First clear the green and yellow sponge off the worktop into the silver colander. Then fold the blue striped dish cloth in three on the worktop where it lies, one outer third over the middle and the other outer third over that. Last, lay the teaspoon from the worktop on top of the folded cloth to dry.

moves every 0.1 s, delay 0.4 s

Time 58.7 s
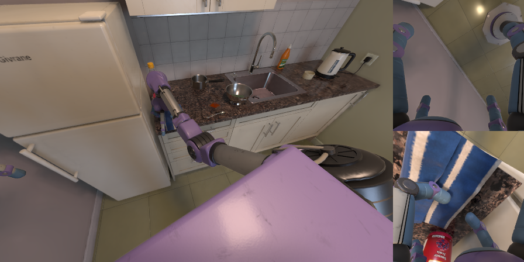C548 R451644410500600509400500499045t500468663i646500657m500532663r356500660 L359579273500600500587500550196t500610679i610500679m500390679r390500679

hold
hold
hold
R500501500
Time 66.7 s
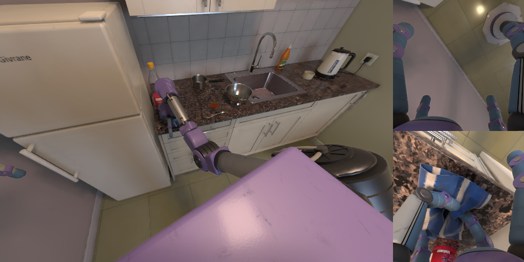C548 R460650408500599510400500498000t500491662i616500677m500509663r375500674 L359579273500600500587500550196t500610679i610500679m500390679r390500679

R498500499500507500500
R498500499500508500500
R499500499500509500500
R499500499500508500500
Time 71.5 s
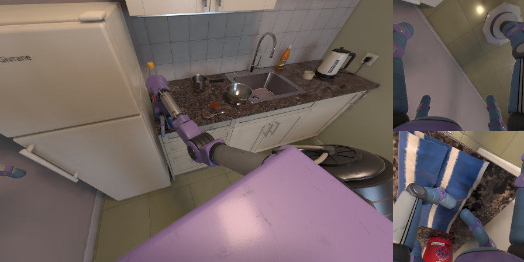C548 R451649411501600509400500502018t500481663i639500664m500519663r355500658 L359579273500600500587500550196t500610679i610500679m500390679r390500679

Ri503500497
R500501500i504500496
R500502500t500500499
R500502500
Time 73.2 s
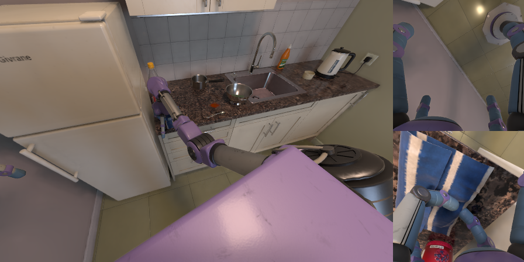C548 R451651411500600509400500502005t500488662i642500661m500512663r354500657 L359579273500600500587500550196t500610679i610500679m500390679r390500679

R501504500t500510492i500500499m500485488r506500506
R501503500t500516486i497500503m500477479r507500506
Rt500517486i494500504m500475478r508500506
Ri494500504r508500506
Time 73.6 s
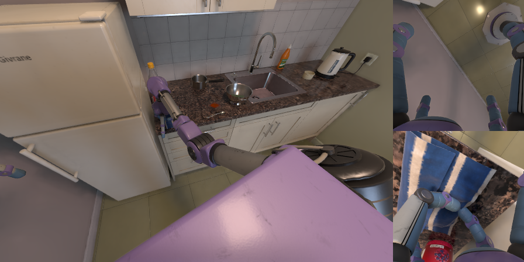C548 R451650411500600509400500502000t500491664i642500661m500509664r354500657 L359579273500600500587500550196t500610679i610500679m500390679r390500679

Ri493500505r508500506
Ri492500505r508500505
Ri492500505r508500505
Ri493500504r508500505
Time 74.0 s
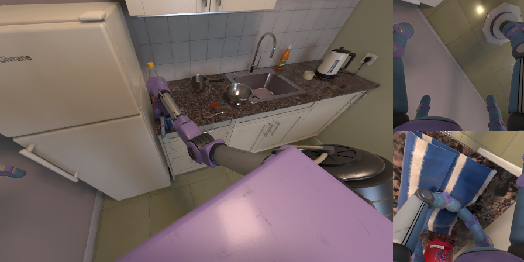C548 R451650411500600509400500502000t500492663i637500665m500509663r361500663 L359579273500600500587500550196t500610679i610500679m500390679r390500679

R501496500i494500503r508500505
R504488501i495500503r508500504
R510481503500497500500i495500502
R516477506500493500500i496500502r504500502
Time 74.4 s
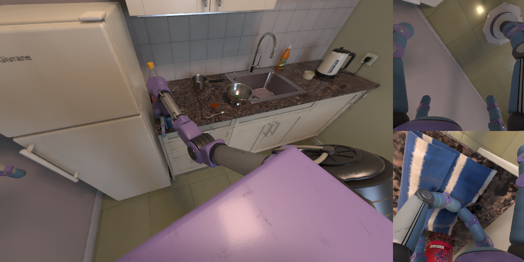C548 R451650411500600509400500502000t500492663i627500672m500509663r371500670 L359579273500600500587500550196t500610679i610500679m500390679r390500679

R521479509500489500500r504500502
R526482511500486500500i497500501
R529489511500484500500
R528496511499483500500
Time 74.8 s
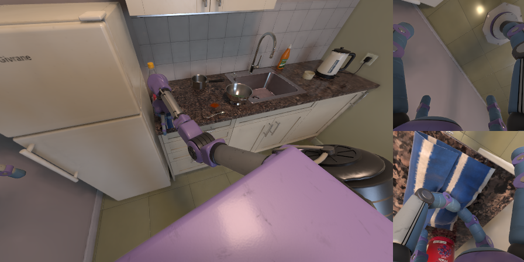C548 R452647411500600509400500502000t500493663i621500675m500509663r380500675 L359579273500600500587500550196t500610679i610500679m500390679r390500679

R525504510499485500500i499500500
R523509510500488500500
R520513508500492500500
R515514506
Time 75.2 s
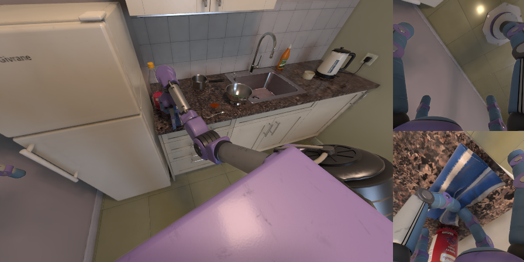C548 R463638416498600509402500481000t500493663i616500677m500509663r384500677 L359579273500600500587500550196t500610679i610500679m500390679r390500679

R509511504
R504505502
hold
hold
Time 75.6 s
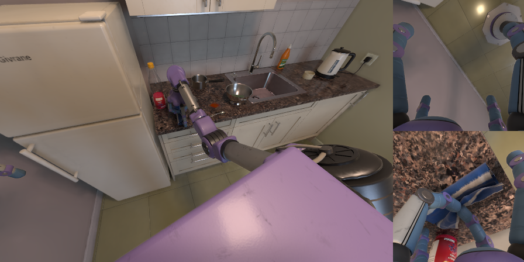C548 R473642420497600508407500463000t500493663i615500677m500509663r384500677 L359579273500600500587500550196t500610679i610500679m500390679r390500679

hold
R499500500500503500500
R500500500500507500500
R500499500500512500500
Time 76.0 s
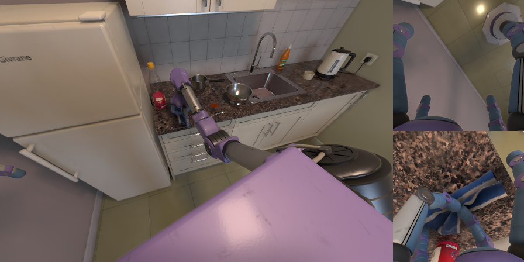C548 R476645421497600508407500463000t500493663i615500677m500509663r384500677 L359579273500600500587500550196t500610679i610500679m500390679r390500679

R500499500500515500500
R499499500500517500500
R500499500500518500500
R500499500500519500500
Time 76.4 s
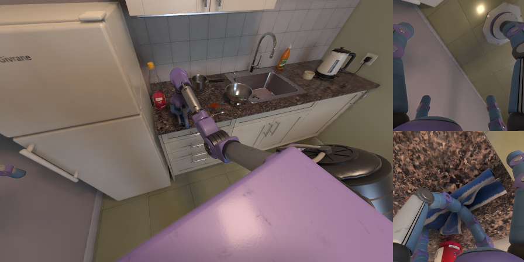C548 R476644421497600508405500469000t500493663i615500677m500509663r384500677 L359579273500600500587500550196t500610679i610500679m500390679r390500679

R500499500500518500500
R500499500500517500500
R500499500500515500500
R500499500500511499500
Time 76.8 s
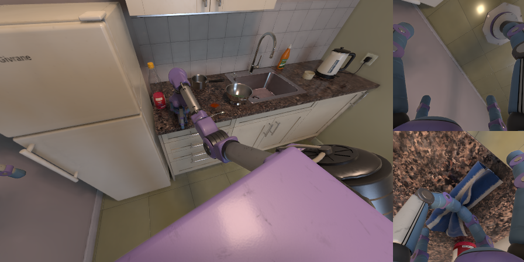C548 R476644421499600509400500495000t500493663i615500677m500509663r384500677 L359579273500600500587500550196t500610679i610500679m500390679r390500679

R500500500500508499500
R500500500500504500500
hold
hold
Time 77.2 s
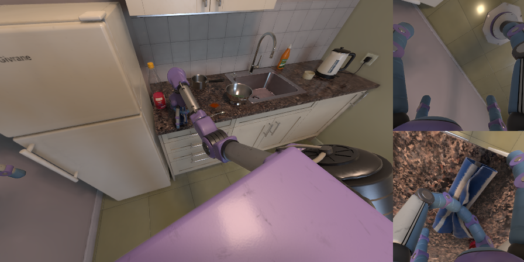C548 R476644421501600509402500517000t500493663i615500677m500509663r384500677 L359579273500600500587500550196t500610679i610500679m500390679r390500679

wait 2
R500500500500504500500
R499500500499508501500
R499500500498511501500
R499500500497514501500
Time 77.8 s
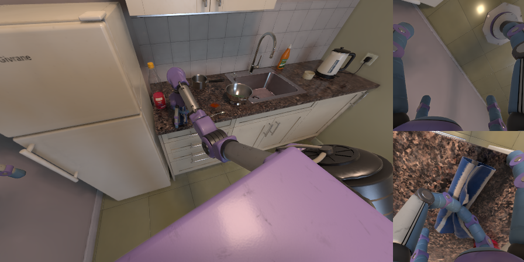C548 R476643421502600509403500524000t500493663i615500677m500509663r384500677 L359579273500600500587500550196t500610679i610500679m500390679r390500679

R499499500497517502500
R499499501497518502500
R499500501497517501500
R499500500498515501500
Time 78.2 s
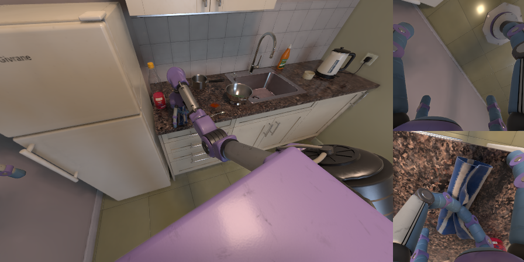C548 R476644421502600507406500534000t500493663i615500677m499509663r384500677 L359579273500600500587500550196t500610679i610500679m500390679r390500679

R499499500499511501500
R500499500499508501500
hold
hold
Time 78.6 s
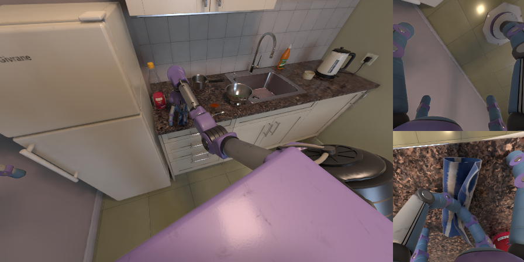C548 R475644421501600502418500557000t500493663i615500677m499508663r384500677 L359579273500600500587500550196t500610679i610500679m500390679r390500679

hold
hold
hold
R500501500501499502500
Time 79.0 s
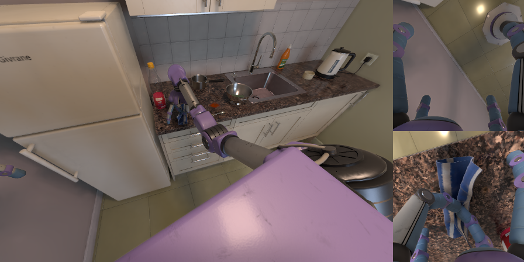C548 R475643421500600500426500567000t500493662i615500677m499508663r384500677 L359579273500600500587500550196t500610679i610500679m500390679r390500679

R501501500503498505500
R502501500505496508500
R501500500507494511500
R502501500508493512500
R502501500508493513500
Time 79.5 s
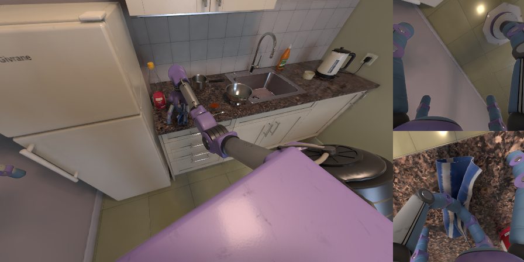C548 R475644421498600502425497566000t500493662i615500677m499508663r384500677 L359579273500600500587500550196t500610679i610500679m500390679r390500679

R502501500508493513500
R502501500508493513500
R502502500508493513500
R502502500508493513500
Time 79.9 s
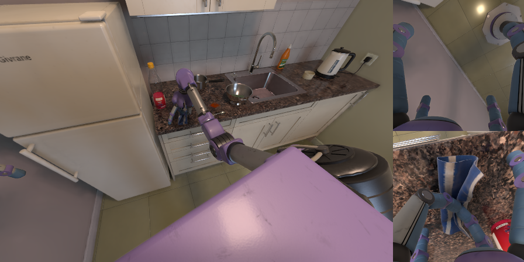C548 R475644421482598511421479558000t500493663i615500677m499508663r384500677 L359579273500600500587500550196t500610679i610500679m500390679r390500679

R502501500508494512500
R502501500507495511500
R501501500505496509500
R501501500503497506500
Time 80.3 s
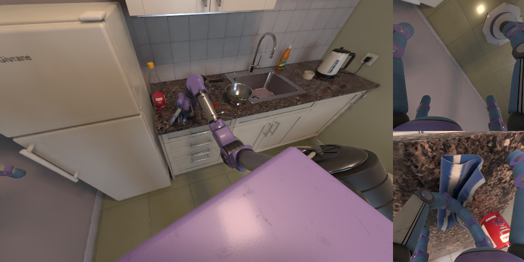C548 R475644421462591520422458546000t500493663i615500677m499508663r384500677 L359579273500600500587500550196t500610679i610500679m500390679r390500679

R500500500502498503500
R501501500
hold
R500500500
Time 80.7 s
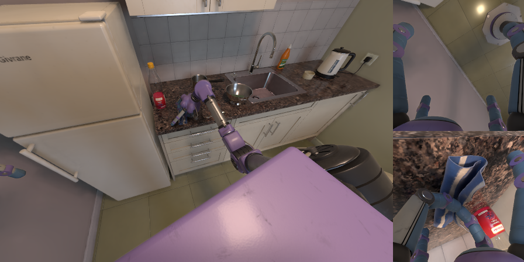C548 R475644421448582524426443536000t500493663i615500677m499508663r384500677 L359579273500600500587500550196t500610679i610500679m500390679r390500679

hold
Rt500515486i501500500m501477479
Rt500509490i508500496m501484485r492500496
Rt500498496i520500489m501499495r480500488
Rt500490500i522500487m501510500r479500487
Rt500490500i520500486m501512501r484500489
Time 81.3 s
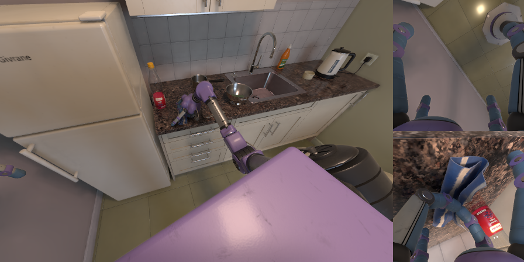C548 R475644421447581525427441534000t500493663i615500677m499508663r384500677 L359579273500600500587500550196t500610679i610500679m500390679r390500679

Rt500491502i513500490r487500490
Rt500497501m500504502r491500493
Rm500501501
R501500500
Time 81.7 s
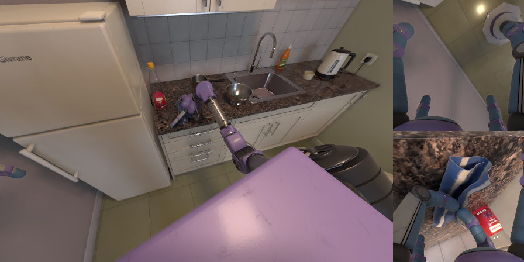C548 R475644421447581525427441534007t500486662i636500666m500512661r365500666 L359579273500600500587500550196t500610679i610500679m500390679r390500679

R504500500499500498500
R507499501498500496500
R508499501497500495500
R508500500497499494500
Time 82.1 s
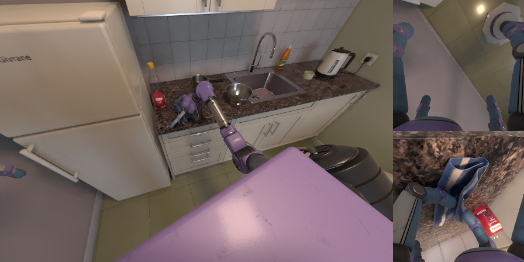C548 R475644421447581525427441534019t500481663i646500658m500519663r354500658 L359579273500600500587500550196t500610679i610500679m500390679r390500679

R507500500497498491500
R506500500496497489500
R506502499494496487500
R507503499494495485500
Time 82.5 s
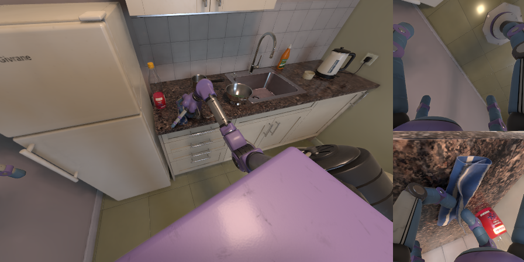C548 R478644422452585522423447536019t500481663i646500658m500519663r354500658 L359579273500600500587500550196t500610679i610500679m500390679r390500679

R507502499494495484500
R507500500494496484500
R508497500495496486500
R508493501496496488500
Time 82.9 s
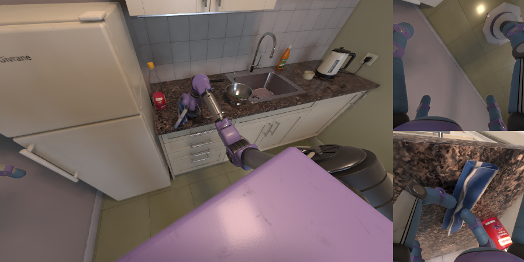C548 R481645421465593514414463535019t500481663i646500658m500519663r354500658 L359579273500600500587500550196t500610679i610500679m500390679r390500679

R509486502497497490500
R509480503497497492500
R509479503498497492500
R508481503498498493500
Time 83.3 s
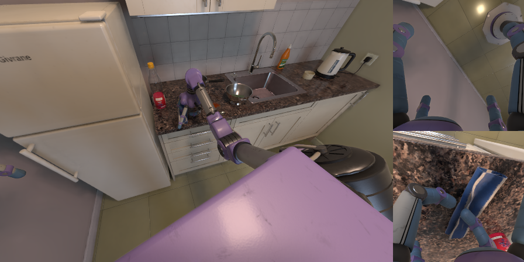C548 R486645420485599505406485531019t500481663i646500658m500519663r354500658 L359579273500600500587500550196t500610679i610500679m500390679r390500679

R505488502499499496500
hold
hold
hold
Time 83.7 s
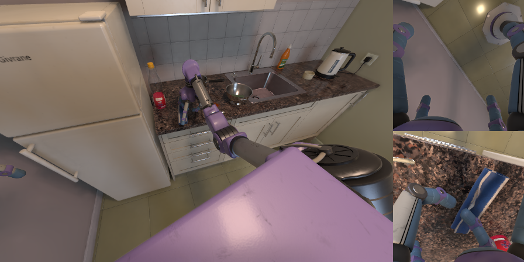C548 R490637422497600501404497527019t500481663i646500658m500519663r354500658 L359579273500600500587500550196t500610679i610500679m500390679r390500679

R499500500500503500500t500494500m500506500
R499501501500507500500t500491500m500509500
R499502501500511500500
R499503501500515500500m500504500
R499504502500517500500
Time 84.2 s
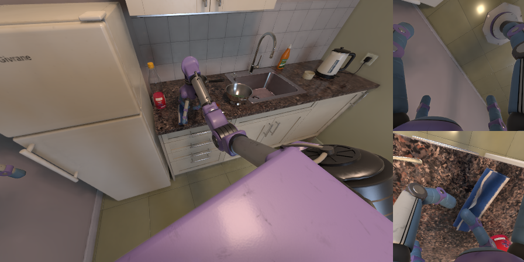C548 R491635422499600500404499526019t500481663i646500658m500519663r354500658 L359579273500600500587500550196t500610679i610500679m500390679r390500679

R498504502499517500500
R498503502500517499500
R498503502500518500500
R499503502500518500500
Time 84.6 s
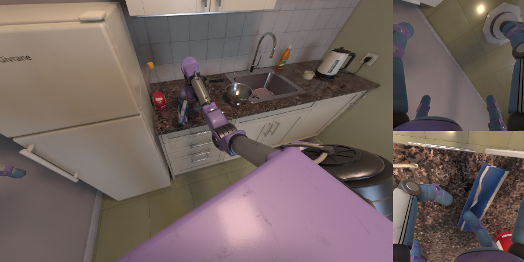C548 R491635422500600500409499541036t500472663i646500658m500527663r354500658 L359579273500600500587500550196t500610679i610500679m500390679r390500679

R499504502500518500500
R498504501500518500500
R498503501500517500500
R498503502500517500500
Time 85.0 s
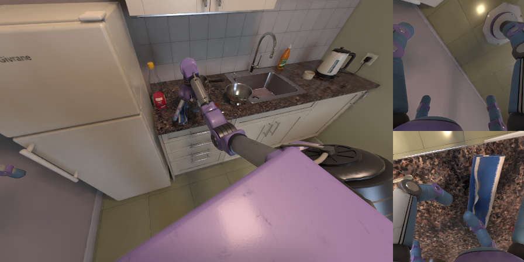C548 R490637423500600500423500564036t500472663i646500658m500528663r354500658 L359579273500600500587500550196t500610679i610500679m500390679r390500679

R499503502500518500500
R499503502500518500500
R499503502500518500500
R498504502500517500500
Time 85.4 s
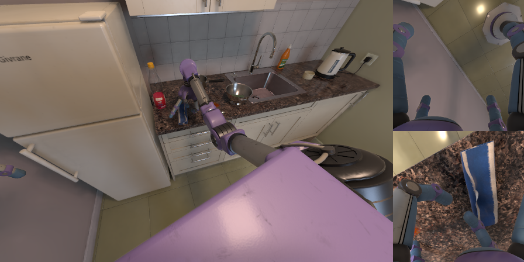C548 R489638424500600500443500582036t500472663i646500658m500528663r354500658 L359579273500600500587500550196t500610679i610500679m500390679r390500679

R498504501500516500500
R499503501500514500500
R500504501501511500500
R499509501501506500500
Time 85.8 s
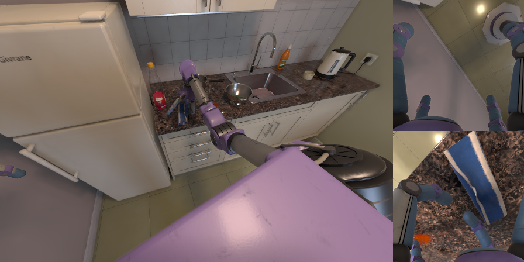C548 R489640425500600499464501593036t500472663i646500658m500528663r354500658 L359579273500600500587500550196t500610679i610500679m500390679r390500679

R499516500500502500500
R499519500
R498518499
R494512498500498500500
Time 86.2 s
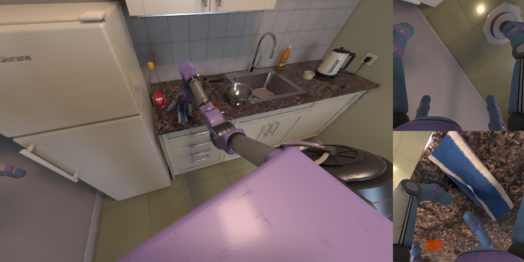C548 R488641425500600499487501599036t500472663i646500658m500528663r354500658 L359579273500600500587500550196t500610679i610500679m500390679r390500679

R490505498500497500500
R488500498501497500500
R487500497500497500500
R487500496500497500500
